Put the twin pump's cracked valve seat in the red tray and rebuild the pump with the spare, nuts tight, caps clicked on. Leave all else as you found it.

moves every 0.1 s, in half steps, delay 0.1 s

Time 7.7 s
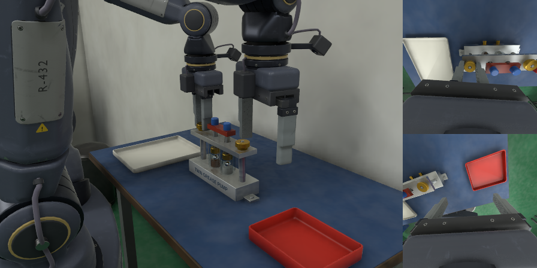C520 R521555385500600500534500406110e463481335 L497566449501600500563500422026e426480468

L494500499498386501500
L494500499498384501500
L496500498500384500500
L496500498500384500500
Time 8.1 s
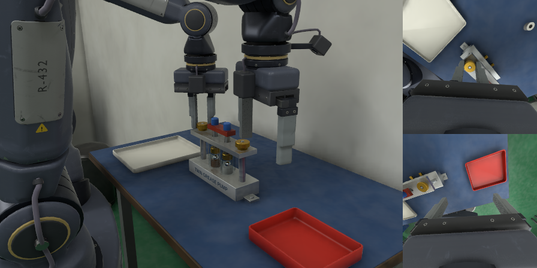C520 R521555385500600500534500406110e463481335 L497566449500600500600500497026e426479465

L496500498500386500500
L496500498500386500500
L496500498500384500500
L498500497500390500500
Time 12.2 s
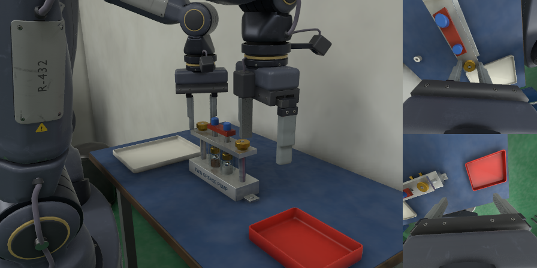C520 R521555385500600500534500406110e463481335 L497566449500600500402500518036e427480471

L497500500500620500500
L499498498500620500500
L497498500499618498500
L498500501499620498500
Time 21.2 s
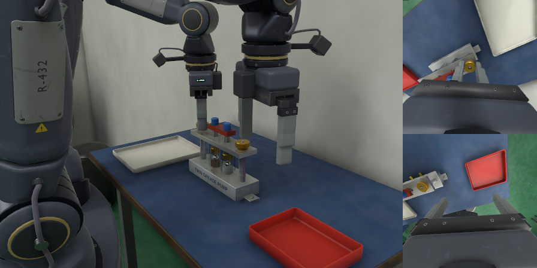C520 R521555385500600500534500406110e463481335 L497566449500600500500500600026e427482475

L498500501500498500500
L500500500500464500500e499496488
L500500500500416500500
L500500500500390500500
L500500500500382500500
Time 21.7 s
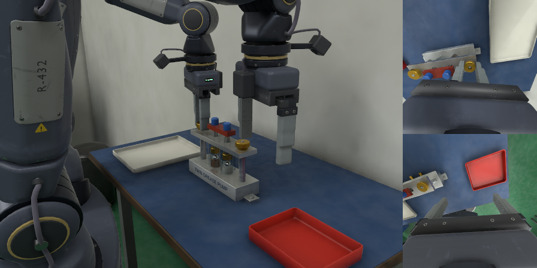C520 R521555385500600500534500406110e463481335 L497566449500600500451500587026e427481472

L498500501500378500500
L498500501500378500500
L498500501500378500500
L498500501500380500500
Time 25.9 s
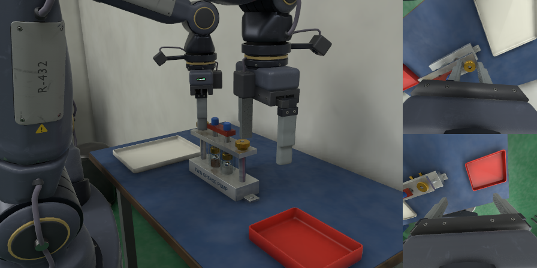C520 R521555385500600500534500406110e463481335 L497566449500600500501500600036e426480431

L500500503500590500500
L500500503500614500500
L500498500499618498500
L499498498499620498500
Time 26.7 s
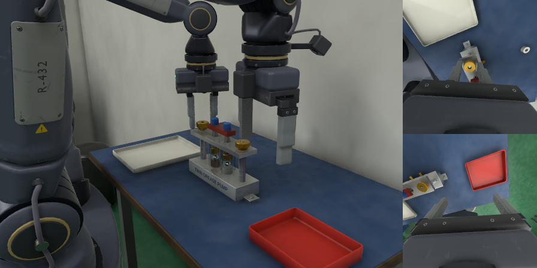C520 R521555385500600500534500406110e463481335 L497566449500600500599500490036e425477451

L497498500500618500500
L497500500498620501500
L498500501498620501500e502502520
L498498501499620498500
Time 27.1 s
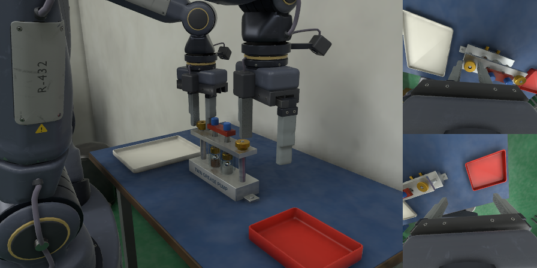C520 R521555385500600500534500406110e463481335 L497566449500600500554500416036e425478457

L497498500499620498500
L497500500500618500500
L498500501500618500500
L498498501500620500500
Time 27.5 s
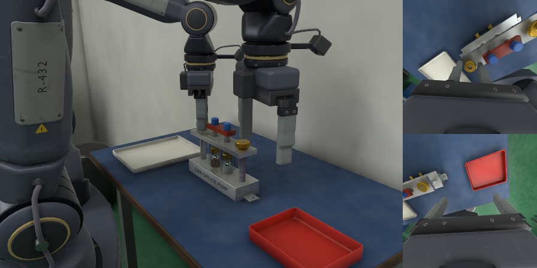C520 R521555385500600500534500406110e463481335 L497566449500600500468500405036e425478462

L497498500500618500500
L497498500500622500500
L499500498500620500500
L500500500500618500500
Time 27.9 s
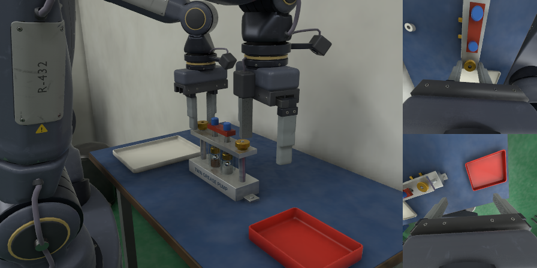C520 R521555385500600500534500406110e463481335 L497566449500600500406500466036e426479467

L498500501500618500500e501502509
L497498500500620500500
L496498498499620498500
L498498501499622498500
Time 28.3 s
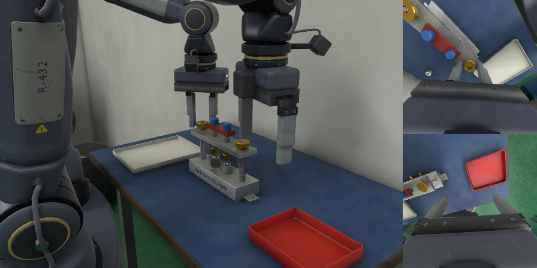C520 R521555385500600500534500406110e463481335 L497566449500600500414500551036e426480469

L498500501500620500500
L499500498500618500500
L497498500500618500500
L498498501500578500500
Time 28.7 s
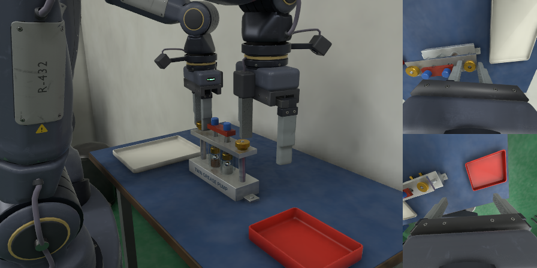C520 R521555385500600500534500406110e463481335 L497566449500600500486500599036e427481473

L498500501500532500500
L499500498
hold
L497498500500498500480
L498498501
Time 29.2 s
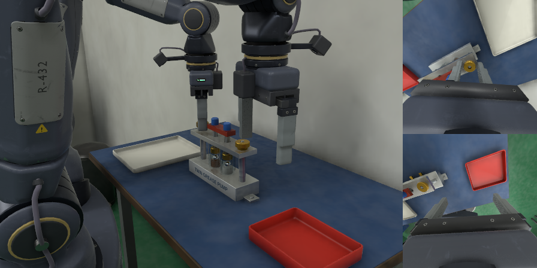C520 R521555385500600500534500406110e463481335 L497566449500600500500500600036e427482474

hold
hold
hold
hold
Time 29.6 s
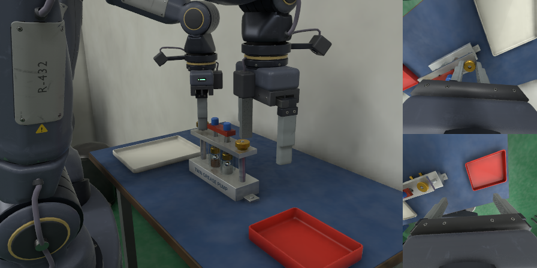C520 R521555385500600500534500406110e463481335 L497566449500600500500500600026e428482474

L498500501500496500500
L498500501500462500500
L497500500500416500500
L497500500502392499500
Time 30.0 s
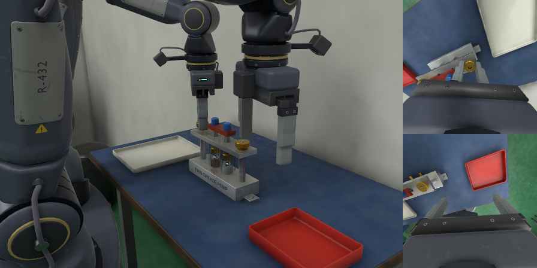C520 R521555385500600500534500406110e463481335 L497566449500600500480500598026e427481473

L497500500502386499500e495494479
L497500500500384500500
L497500500500386500500
L497500500500386500500
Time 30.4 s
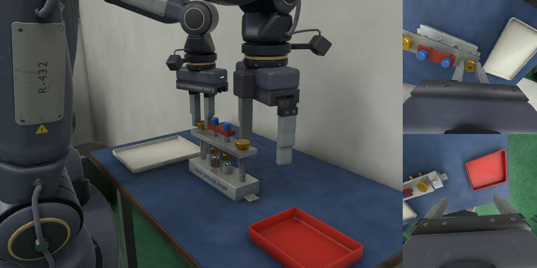C520 R521555385500600500534500406110e463481335 L497566449500600500413500548026e426480469

L497500500500386500500
L497500500500384500500
L497500500500384500500
L497500500500386500500
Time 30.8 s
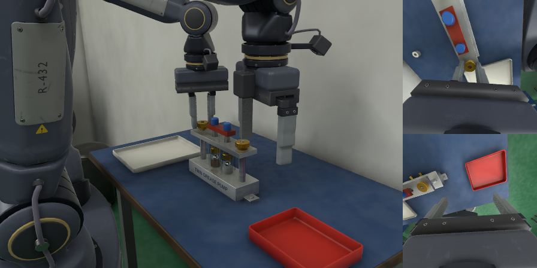C520 R521555385500600500534500406110e463481335 L497566449500600500406500465026e426479466

L497500500500386500500e500494476
L497500500500384500500
L497500500500386500500
L497500500500386500500
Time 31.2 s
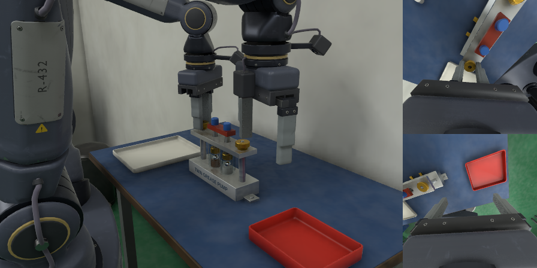C520 R521555385500600500534500406110e463481335 L497566449500600500465500406026e425478462

L497500500500384500500
L497500500500382500500
L497500500500384500500
L497500500500384500500e501498470
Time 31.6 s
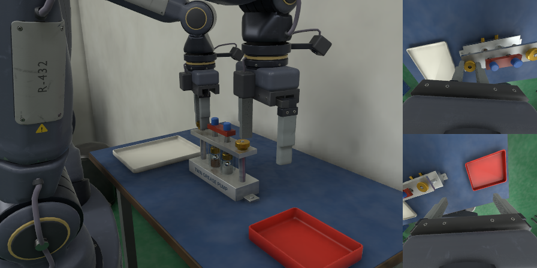C520 R521555385500600500534500406110e463481335 L497566449500600500549500413026e425478458

L497500500500386500500
L497500500500384500500
L497500500500384500500
L497500500500384500500
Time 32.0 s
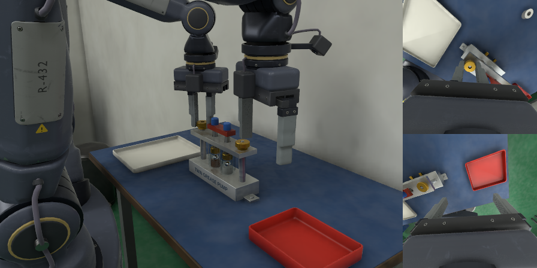C520 R521555385500600500534500406110e463481335 L497566449500600500598500480026e424477451

L497500500500384500500e503502459
L497500500500384500500
L497500500500386500500
L497498500500386500500
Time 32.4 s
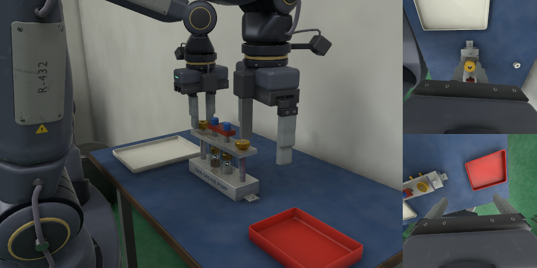C520 R521555385500600500534500406110e463481335 L497566449500600500579500562026e425478442

L497498500500386500500
L497496500500384500500e509514427
L496496501500388500500e519532386
L498496501500424500500e519534400
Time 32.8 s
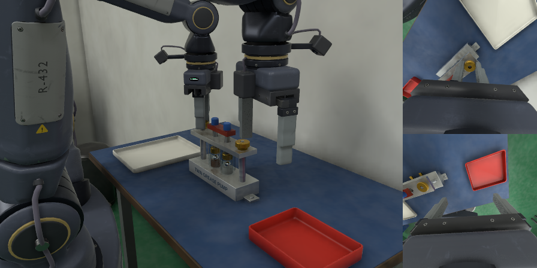C520 R521555385500600500534500406110e463481335 L497565449500600500505500600026e427481426

L497498500500468500500
L498498501
hold
R498498501500500500460
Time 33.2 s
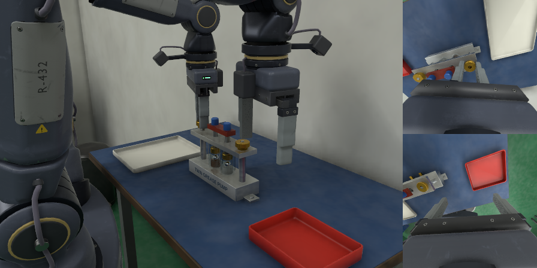C520 R521555385500600500534500406110e463481335 L497565449500600500481500598026e428484420

R498498501500500500460 L497488500e500504490
R497500500500500500460 L497474500e499508478
R497500500 L494468499500510500500e495508479
L490468500500522500500e490504485
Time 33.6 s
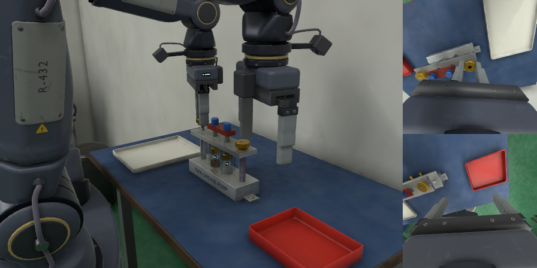C520 R521555385500600500534500406102e463481335 L497561449500600500482500598026e427485417

R498498501500500500460 L475476496500552500500e469488508
R497498502500502500460 L458486493500582500500
R497496512499520498500 L451498491500598500500
R496494525499542498500 L454504491500604500500e441468582
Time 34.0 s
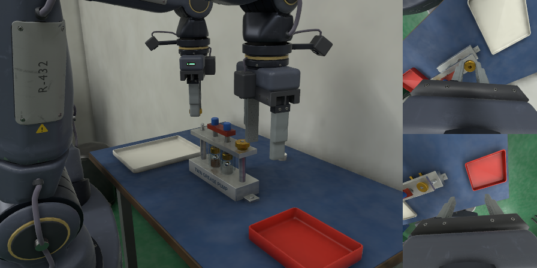C520 R521555385499600500531500405066e463481335 L491557447500600500528500596026e417480423

R494492536500570500500 L457510491500606500500e448474589
R491492543500592500500 L461512494500606500500
R491494543502602499500 L465516493500604500500
R494496539502606499500 L467518492500604500500
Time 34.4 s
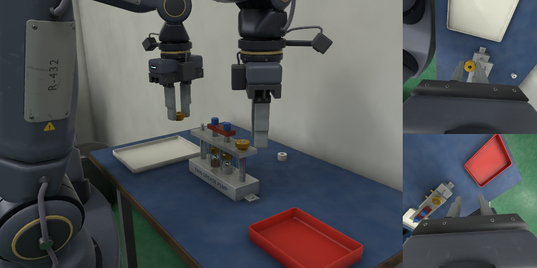C520 R520554393500600500476500403040e466481339 L483560446500600500588500548026e408476441

R492496537500606500500 L470520492500604500500
R492496537500608500500 L471522494500606500500
R494498536500604500500 L474524494500604500500
R493500535500606500500 L477524495500604500500
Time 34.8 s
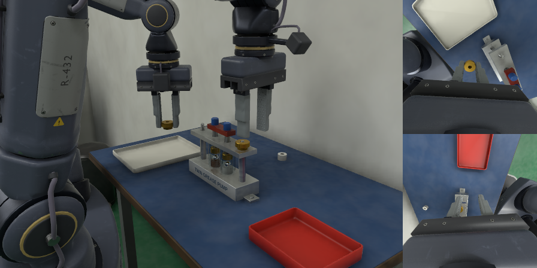C520 R519553401500600500414500449040e468480345 L477565444500600500596500472026e405476455

R494500536502606499500 L478526496498604501500
R494500536502604499500 L479528495498602501500
R494500526500578500500 L485522496500578500500
R497502517500550500500 L490514497500550500500
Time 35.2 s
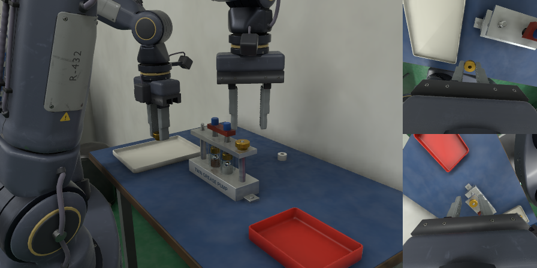C520 R517554409500600500402500522040e468480351 L472571443500600500551500414026e405476461

R498502511500534500500 L494510499500534500500
R497500510500530500500 L494508499500528500500
R495500511500528500500 L494508499500528500500e501500494
R495502511500528500500e483494527 L494508499500528500500
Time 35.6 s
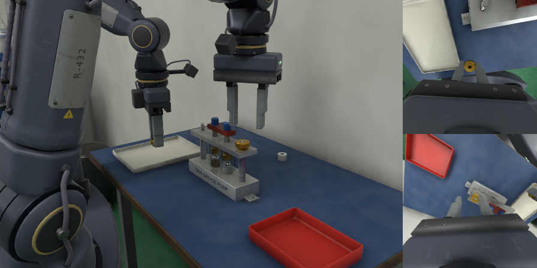C520 R517554412500600500412500547040e469480353 L471573443500600500526500403026e406476461

R497502510500528500500e462488550 L496508498502530499500
R497502512500530500500e447488567 L494510499502532499500
R497506512500532500500e442494581 L494512499500534500500
R498508514499536498500e441500589 L494512499498536501500
